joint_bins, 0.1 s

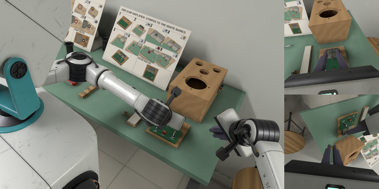R joints 72 72 -66 109 -91 58 -126, 545 -275 910, 52 39 -76, 16 83 53, 11. L joints 84 -9 -93 81 -141 93 96, 548 -110 856, 70 7 -71, 9 -100 0, 36. Torso joints 264. Base. Camera -27 -328 1469, 64 41 -65, 60 -79 9

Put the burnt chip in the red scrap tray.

128 128 128 128 128 128 128 0 128 128 128 128 128 128 128 64 128 128 128 128
